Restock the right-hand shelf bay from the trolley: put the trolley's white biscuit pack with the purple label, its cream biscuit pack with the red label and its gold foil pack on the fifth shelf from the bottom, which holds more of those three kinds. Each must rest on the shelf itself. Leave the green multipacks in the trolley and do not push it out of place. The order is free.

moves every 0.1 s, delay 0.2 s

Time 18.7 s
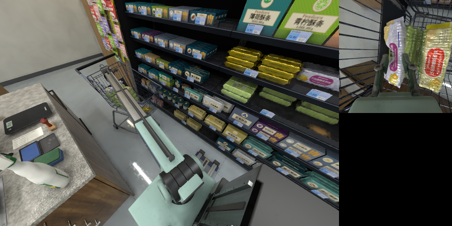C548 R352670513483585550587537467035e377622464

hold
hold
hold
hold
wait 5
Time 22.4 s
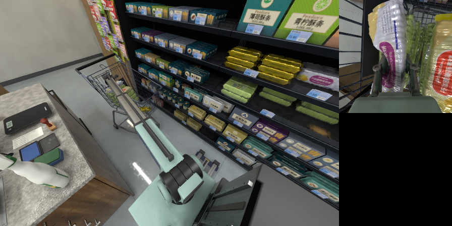C548 R351688514490588547590528467033e372637467

hold
R502499499
R501500499500500500491
hold
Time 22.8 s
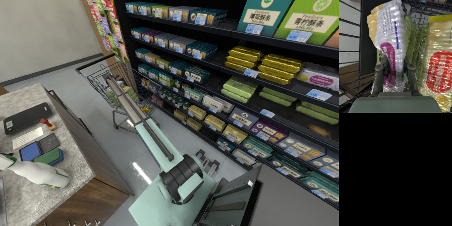C548 R353688513490588547590528467031e374637467

R501500500
R501500500500500500496
R501497500500500499495
R502493500
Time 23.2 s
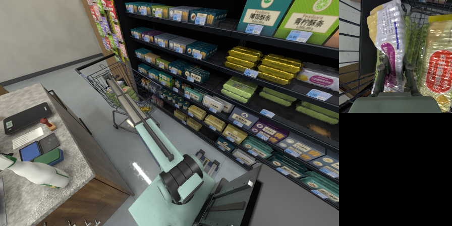C548 R353688513489588547590528467025e374637466

R502487499
R502480499
R502474499
R502468499500500500490
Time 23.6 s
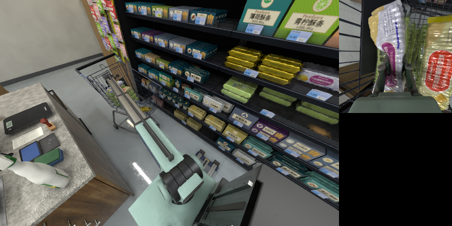C548 R353686513490588547590528467022e374634466

R503466499
R503466499500500500507
R502473499
R501483499
